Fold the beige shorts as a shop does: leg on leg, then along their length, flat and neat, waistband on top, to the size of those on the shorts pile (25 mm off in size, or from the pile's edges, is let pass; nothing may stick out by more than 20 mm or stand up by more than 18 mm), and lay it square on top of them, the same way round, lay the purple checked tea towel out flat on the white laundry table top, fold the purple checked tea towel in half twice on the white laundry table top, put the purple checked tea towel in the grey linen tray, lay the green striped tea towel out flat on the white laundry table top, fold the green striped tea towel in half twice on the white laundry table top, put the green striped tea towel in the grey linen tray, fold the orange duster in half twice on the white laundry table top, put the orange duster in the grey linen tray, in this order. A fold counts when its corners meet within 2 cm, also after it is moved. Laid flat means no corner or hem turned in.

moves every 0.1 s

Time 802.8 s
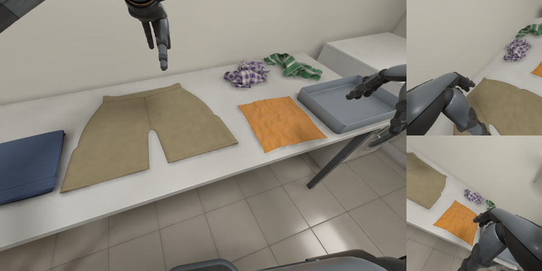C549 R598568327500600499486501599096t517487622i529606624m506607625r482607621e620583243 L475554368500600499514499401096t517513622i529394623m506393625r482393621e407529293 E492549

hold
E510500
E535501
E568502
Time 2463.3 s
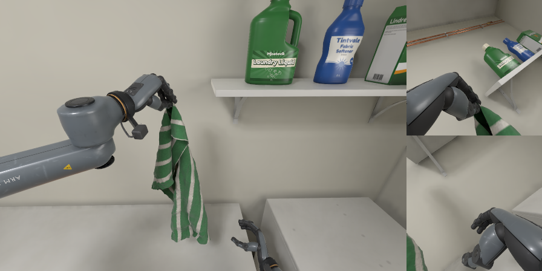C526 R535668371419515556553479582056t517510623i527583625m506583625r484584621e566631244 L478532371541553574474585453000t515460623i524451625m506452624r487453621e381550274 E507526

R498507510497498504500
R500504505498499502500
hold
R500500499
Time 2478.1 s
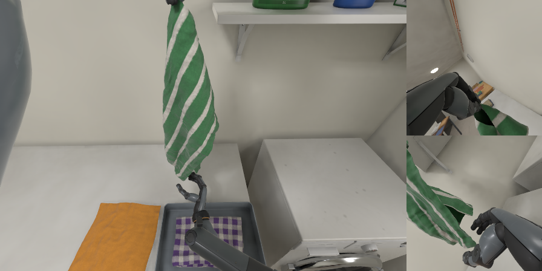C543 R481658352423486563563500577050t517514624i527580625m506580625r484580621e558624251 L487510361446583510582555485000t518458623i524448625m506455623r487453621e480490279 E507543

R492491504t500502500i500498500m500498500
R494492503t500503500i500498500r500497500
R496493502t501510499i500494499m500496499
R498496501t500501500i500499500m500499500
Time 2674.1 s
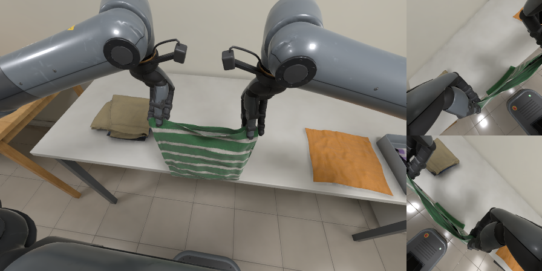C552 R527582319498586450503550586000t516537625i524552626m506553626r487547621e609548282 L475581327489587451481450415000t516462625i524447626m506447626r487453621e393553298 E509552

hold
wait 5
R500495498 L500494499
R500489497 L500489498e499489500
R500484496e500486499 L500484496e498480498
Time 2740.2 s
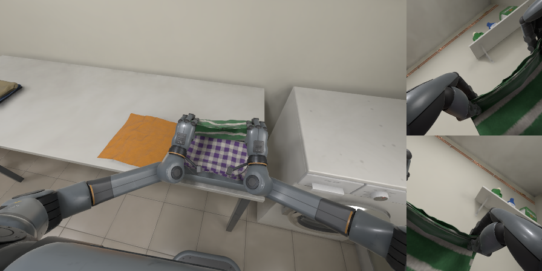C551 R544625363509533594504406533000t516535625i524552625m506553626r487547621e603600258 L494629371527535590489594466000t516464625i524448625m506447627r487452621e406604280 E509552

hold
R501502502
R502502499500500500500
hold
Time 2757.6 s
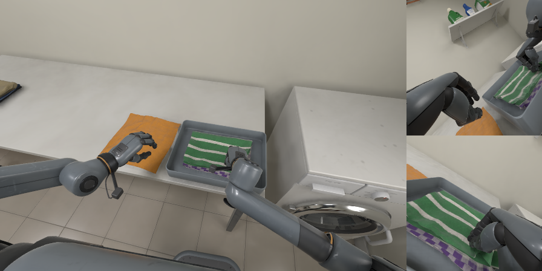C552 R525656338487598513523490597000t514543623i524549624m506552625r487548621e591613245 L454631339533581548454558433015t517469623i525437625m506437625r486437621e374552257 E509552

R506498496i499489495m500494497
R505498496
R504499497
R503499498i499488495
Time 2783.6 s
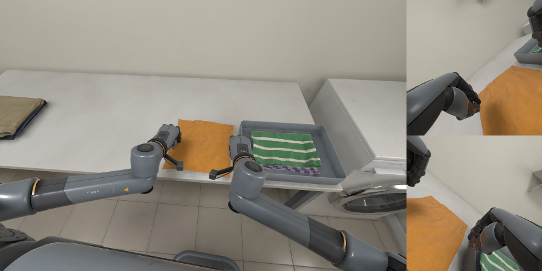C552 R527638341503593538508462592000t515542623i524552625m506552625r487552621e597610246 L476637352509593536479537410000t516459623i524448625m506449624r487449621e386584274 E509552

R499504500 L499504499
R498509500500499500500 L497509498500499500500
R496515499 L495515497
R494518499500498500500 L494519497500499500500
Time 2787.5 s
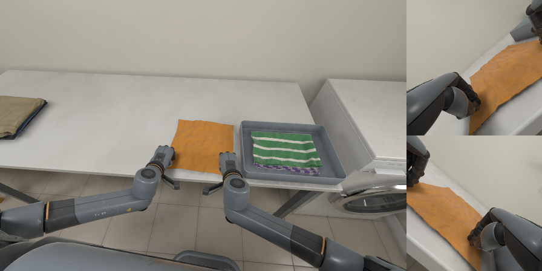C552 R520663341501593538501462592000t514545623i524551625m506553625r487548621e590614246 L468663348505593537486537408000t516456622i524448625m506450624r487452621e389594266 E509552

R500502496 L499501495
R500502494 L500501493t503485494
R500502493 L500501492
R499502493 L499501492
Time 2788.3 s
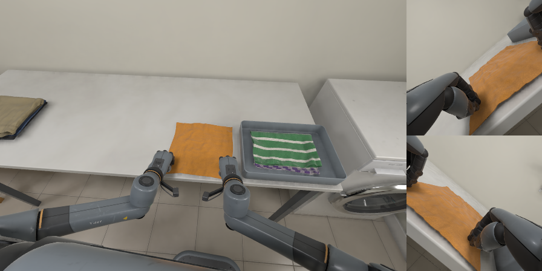C552 R520663336501592538501462592000t514545623i524551625m506553625r487548621e591614242 L467663342505593537486537408000t516455622i524448625m506449624r487452621e388593262 E509552

R500502493 L499501492
R500502494 L500501493
R500503494 L500501493
R499503493 L499501492
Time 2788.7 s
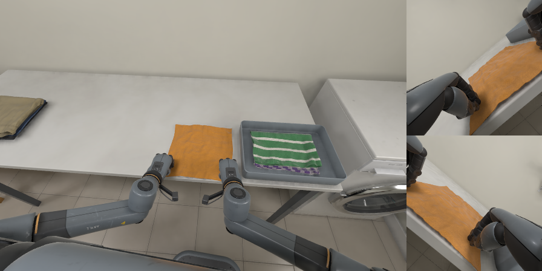C552 R520663333501592538502462592000t514546623i524551625m506553625r487548621e592614240 L467663338505593537486537408000t516455622i524448625m506449624r487452621e387593260 E509552

R499502493 L499501492
R500502493 L499501493
R500503493 L500501493
R500503494 L500501493
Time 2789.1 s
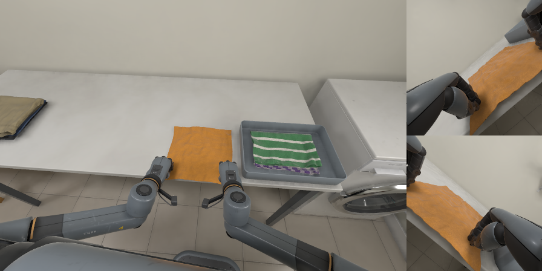C552 R519663331501592538501462592000t514546623i524551625m506553625r487548621e592614239 L467663336505593537486537408000t516455622i524448625m506449624r487452621e386593259 E509552

R500502493 L500501493
R500502493499500500500 L499501493
R499502493 L499501492
L500501494
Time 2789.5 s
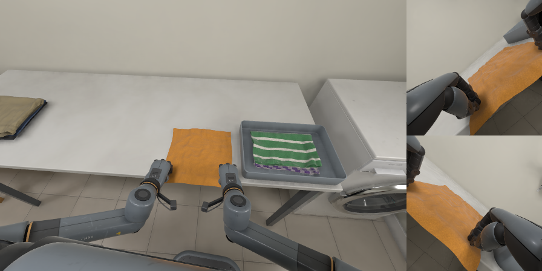C552 R519663328500593538501462593000t514546623i524551625m506553625r487548621e592614237 L466663332505593537486537408000t516455622i524448625m506449624r487452621e386592257 E509552

R500502498
hold
hold
hold
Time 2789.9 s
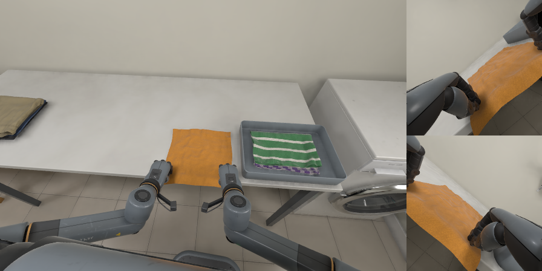C552 R519663328501593538501462593000t514546623i524551625m506553625r487548621e592614237 L466663332505593537486537408000t516455622i524448625m506449624r487452621e386592256 E509552

hold
hold
R501502499
hold
hold
hold
hold
hold
hold
hold
hold
hold
hold
hold
hold
R500502500
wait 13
R501495500502500500500 L500493500502500499500
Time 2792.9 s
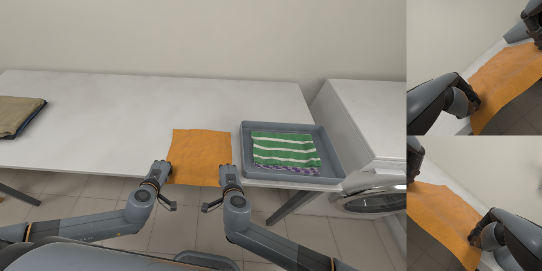C552 R519663328501593538501462593000t514545623i524551625m506553625r487548621e592614236 L466663332505593537486538408000t516456622i524448625m506449624r487452621e386592256 E509552

R501487498504499500500 L500486498504500499500
R500483496507499500500t504512495i499492496m500496497r500502500 L500483496507500499500t502490496i499508497m500503498r500498500
R500485494509499500500t503503498i500497498m500497498r500503500 L500484494510501498500t501499500i500502499m500499500r500495500
R500490491511499500500t503492500i501506500m500505500r499507500 L500488492512501498500t501510501i501492500m500490501r499491500
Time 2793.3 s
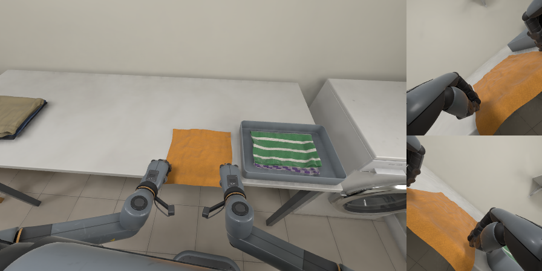C552 R519656326500588548500452588000t514543623i524550625m506553625r487550621e594614234 L466656330508587548487549414000t516457623i524447625m506448624r487450621e384590254 E509552

R500495489512498500500t502497500i500504501m500501500r500504500 L499494490512500498500t501506501i500497500m500496501r499494500
R499498487512498501500t501493500i500504499m500505500r499508500e507496493 L499496488512500498500t500510500i501492500m500493500r499492500
R499498485512498501500t500497500i500504500m500501500r500504500e507496495 L500497486512500498500t500503500i500498500m500499499r500496500
R499499485513498500500t500492500i501509500m500507500r499508500e505496495 L499498485512500498500t500507500i501493500m500493499r499492500
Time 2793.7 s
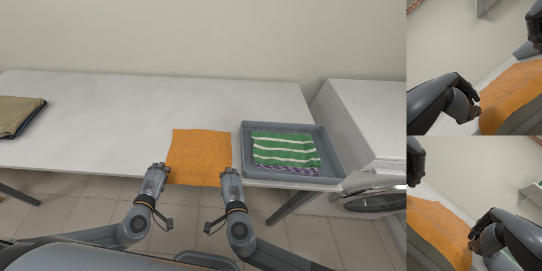C552 R519654320498577564498436577002t516537623i524555625m506557625r487557620e597612230 L466653325510577563489564424007t517465623i525441625m506442624r486441621e384591249 E509552

R499500485513498500500t501498500i500504500m500502500r500502501e503497496 L499498485513500498500t500502500i500498500m500497500r500497500
R499500485512498501500t501493500i501507500m500507500r499507500 L499500486513500498500t500507500i501493500m500492500r499493500
R499501486512498501500t501498500i500502500m500502500r500502500 L499501488512500498500t500503500i500498500m500498500r500498500
R500502489512499500500t500493500i501507500m500507500r499507500 L499501490511501498500t500508500i501493500m500493500r499493500
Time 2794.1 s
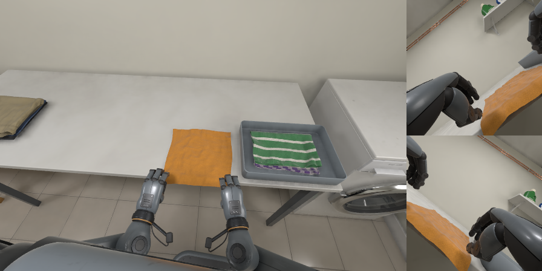C552 R518654315496565576497424565014t517532623i525562625m506562625r486562621e598611229 L465653320512565575491576436018t517470623i525435625m506435624r486436621e385593246 E509552

R500503491511499500500t500498500i500502500m500502500r500502500 L499503490511501499500t500503500i500498500m500498500r500498500
R499504491511499501500t500493500i501507500m500507500r499507500 L499504491511500499500t500507500i501493500m500493500r499493500
R500505492511500501500t500498500i500502500m500502500r500502500 L499505491511500498500t500502500i500498500m500498500r500498500
R500507492511500501500t500493500i501507500m500507500r499507500 L500507492511500498500t500507500i501493500m500493500r499493500
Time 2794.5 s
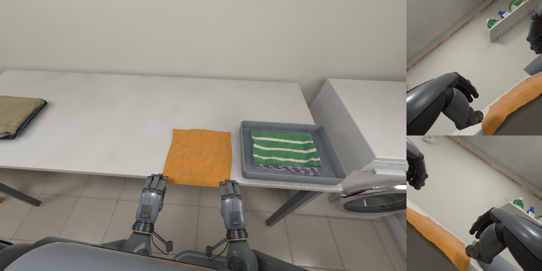C552 R518655311495549587497413549025t517526623i525567625m506568625r486568621e596612229 L465654316514548586493588452030t516476623i526430625m506430624r485430621e388597245 E509552

R499508493511500501500t500498500i500502500m500502500r500502500 L500508492511500498500t500502500i500498500m500498500r500498500
R500509494511500500500t500493500i501507500m500507500r499507500 L499509493511500498500t500507500i501493500m500493500r499493500
R500511494511500500500t500498500i500502500m500501500r500501500 L499511494511500499500t500502500i500498500m500498500r500498500
R500512495511500501500t500493500i501507500m500506500r499506500 L500512496511500499500t500507500i501493500m500493500r499493500
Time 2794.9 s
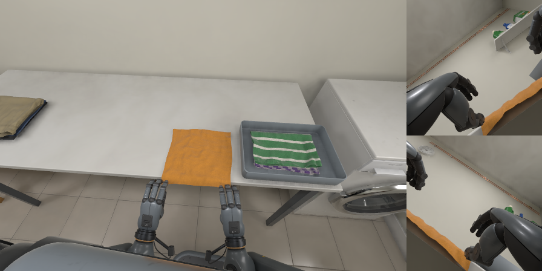C552 R518659308494533594498406533035t517521623i526573625m506573625r485573621e591616231 L465658313515532594495595468040t516481623i526424625m506425624r485424621e394604245 E509552

R500513498511500501500t500498500i500501500m500501500r500501500 L500513498511500498500t500502500i500499500m500498500r500498500
R501518504512501501500t500493500i501506500m500507500r499507500 L500518503512500498500t500507500i501494500m500493500r499493500
R502522510513501501500t500498500i500501500m500502500r500502500 L500522509512500498500t500502500i500499500m500499500r500499500
R502518518510500500500t500493500i501507500m500507500r499507500 L501518518509500499500t500507500i501493500m500494500r499494500
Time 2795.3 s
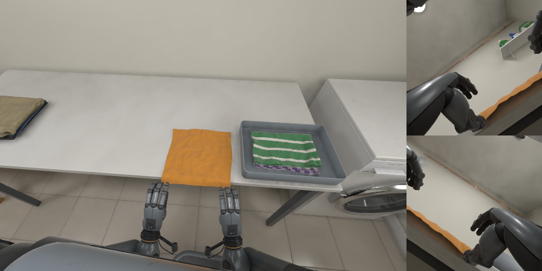C552 R518666311494514599499401514045t517516623i526577625m506578625r485578621e580620236 L465665316516514598498599486050t516486623i527420625m506420624r484419621e405612248 E509552

R502512524505500500500t500498500i500502500m500501500r500501500 L502512524505500500500t500502500i500498500m500499500r500499500
R502506525502500500500t500493500i501507500m500506500r499506500 L502506525502500500500t501507500i501493500m500493500r499493500
R502502522t500490500i501510500m500510500r499510500 L502502522t501509500i501492500m500491500r499491500
R502499517t500489500i501511500m500511500r499511500 L501499517500500500500
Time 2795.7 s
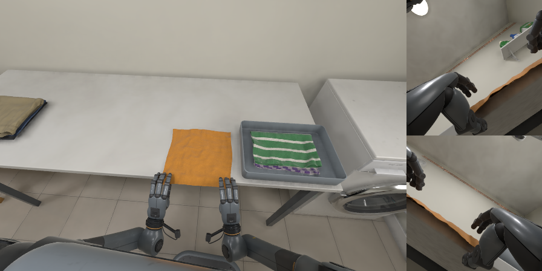C552 R519668321494510599499401510062t517508623i527587625m506586625r484586621e572621244 L466667326516510598498599490066t517494623i527412625m506412624r484411621e412616254 E509552

R501497512 L500497512
R501498506 L500498506
Li500499500
hold
hold
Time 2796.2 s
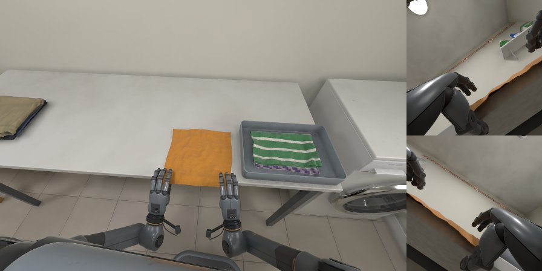C552 R519668323494511599499401511072t516502623i528591625m506591625r483591621e572621245 L466667328516510598498599490072t517498623i528409625m506409624r483409621e412616256 E509552

R500498499t500501500i500499500r500499500 L500498499t500499500i500501500m500501500r500501500
R499496498t500502500i500498500m500498500r500498500 L500497497500499500500t500497500i500502500m500502500r500502500
R499494497t500505501i500499500m500499500 L500495496t500495500i500501500m500501500
R500492496t501509500i500497500m500498499r500496500 L500492496t500491500i500503500m500502500r500504500
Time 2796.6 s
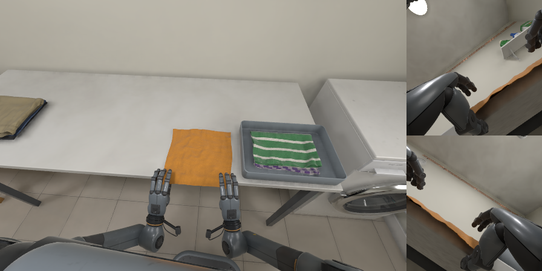C552 R519666323494511599499401511069t516504623i528590625m506590625r484590621e574621244 L466665327515510598498599490069t517496623i527410625m506410624r484410621e411615255 E509552

R500491497500501500500t500503500i500496500m500496500 L500490497t500497500i500504500m500504500
R499490498499501500500t500503500i500498500m500499500r500496500 L500490498499499500500t500495500i500502500m500502500r500505500
R500491499499500500500t500507500i500496500m500497500r500495500 L500492499498500500500t500492500i500505500m500504500r501506500
R501494499499500500500t500509500i500496500m500497500r500495500 L499494499t500490500i500505500m500503500
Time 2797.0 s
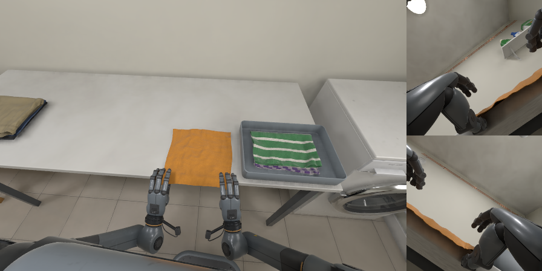C552 R519663322495512599499401512064t517507624i527587625m506588625r484586621e578620243 L466662326514512598498599488061t517491623i527413625m506413624r484414621e407613254 E509552

R500495500499500500500t500510500i500496500 L500496499499500500500t500499500i500501500m500502500r500502500
Rt501509499i500495500m500495500r500496500 L500498500t500501500i500504500m500505500r500503500
R500499501t501510499i500494500m500495500r500496500 Lt500501500i500501500m500501500r500503500
R500499501500500500500t501510499i499493500m500494500r500495500 L500500500499500500500t500495500i500503500m500501500r500504500
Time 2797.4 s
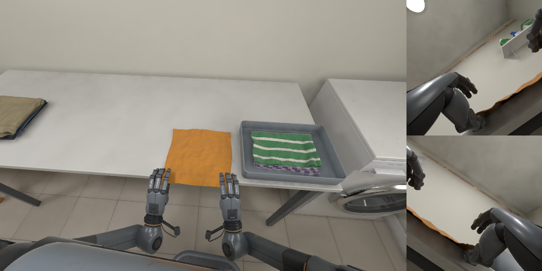C552 R519661321495514599499401513047t517518623i527581625m506582625r484580621e580619242 L466660326514513598498599487052t517486623i527418625m506417624r484419621e405612254 E509552

Rt500495500i500499500m500498500r500499500 Lt499500500i500502500m500502500r500501500
R500500501500500500500t499492501r500501500 Lt500498500m500502500r500503500
Rt499490501 Lt500503500m500503500r500499500
Rt499493500
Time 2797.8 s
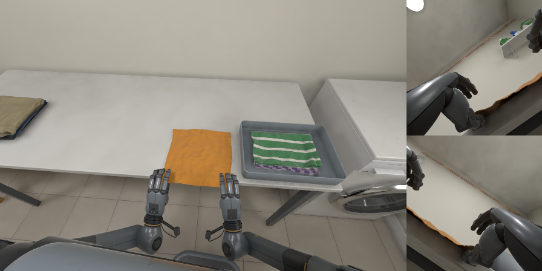C552 R519661321495514599499401514049t517514624i526579625m506580625r485579621e580619242 L466660326515514598498599486049t517484623i527420625m506419625r485422621e405612253 E509552

Rt500495500
Rt500497500
Rt500502500
Ri500499500m500499500r500499500 Lt500499500i500502500m500502500r500501500
Rr500496500 Lt500496500m500501500r500505500
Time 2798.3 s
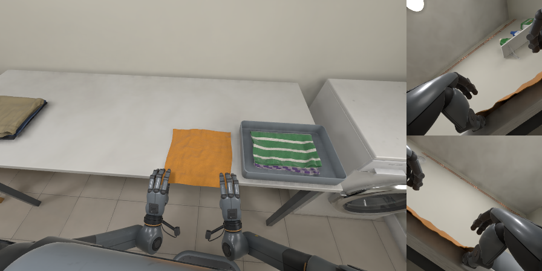C552 R519661321495514599499401514052t516511624i526579625m506580625r485579621e580619242 L466660326515514598498599486049t517486623i526421625m506421625r485421621e405612253 E509552

Rt501507500i500496500m500497500r501494500 Lt500499500i500501500r500501500
Rt501512499i499493499m500496499r501494500
Rt501512499i499493499m500496499 Lt500499500i500502500m500502500r500501500
Rt501514498i499491499m500494499r500496500 Lt500498500m500501500r500505500
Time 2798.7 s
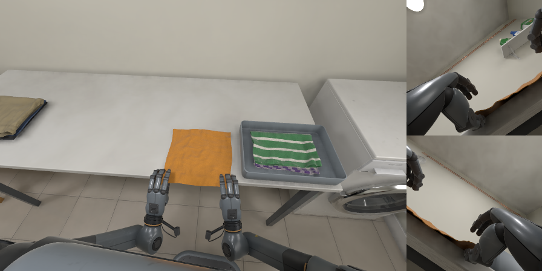C552 R519661321495514599499401514037t517521623i526572624m506576624r485573621e580619242 L466660326515514598498599486046t517484623i526422625m506422625r485423621e405612253 E509552

R501501501t500499501i500500501m500500501r500501500 Lt500493500i500504500m500502500
Rt499499501i500501501m500501501r500498500 L500501500t500497500i500504500m500503500r500503500
R500501502i500501501m500500501r500499500 Lt500497500m500502500r500503500
Rt499500500i500498500m500499500r500496500 L500501501t500501500r500501500
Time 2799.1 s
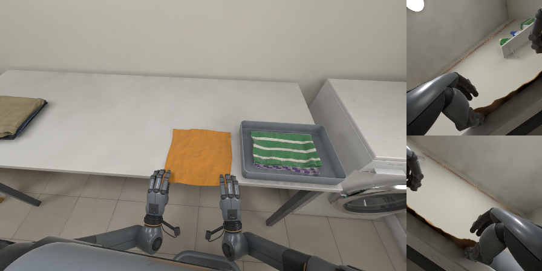C552 R519661321495514599499401514034t517523624i526572625m506575625r485571621e580620242 L466660326515514598498599486039t517480624i526426625m506424624r485427621e405612253 E509552

R501501502t500504499i500495499m500497499r500495500 L500502501501500501500t500496500i500505500m500505500r500504500
R501502502t501510498i499493498m500496499 Li499505500
R501502502t501513497i499492498m500496499r500497500 L500501500500500500500i499506500m500505500r500505500
R500501502500499500500t501513497i499494498m500496499 L500501500t500496500i500505500m500505500r500504500
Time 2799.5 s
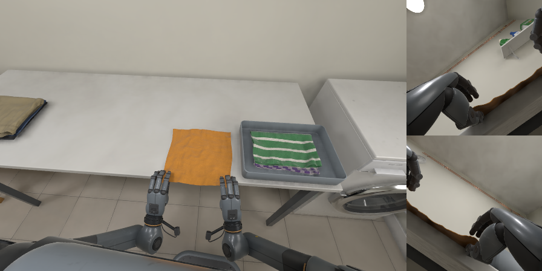C552 R519662321495514599499401514019t518531622i525564623m506571624r486567621e579620242 L466661326514513598498599487030t517477624i525432625m506429624r486432621e406613254 E509552

R500501502t500511497i500495499m500497499r500498500 L500502500499500500500t500496500i500505500m500505500r500505500
R500502501500500500500t500507499i500496500m500497500r500498500 Lt500496500i500504500m500505500r500504500
Rt499490503i500506502m500502501r500499500 L500502500t500496500i500505500m500505500r500505500
R500502500t499493504i500502502m500497502r500496500 L500502500t500496500i500504500m500505500
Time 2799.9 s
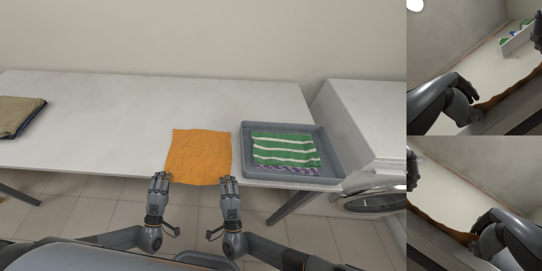C552 R519663322494514599499401514014t518535622i525563624m506569624r486565621e579620243 L466662326514514598498599486019t517472624i525437625m506435625r486437621e406613253 E509552

R501503499499500500500t499495503i500500502m500491501r500495500 L501502500t500496500i500505500m500505500r500504500
R501503500t499498502m500489501 L501502501499501500500t500495500i500504500m500505500r500504500
R501503501t499500501i500495500m500494500r500495500 L500502501t500495500i500505500m500505500r500505500
R501504501t499500501i499494499m500494499r500495500 L500502501t500495500i499506500m500505500r500505500
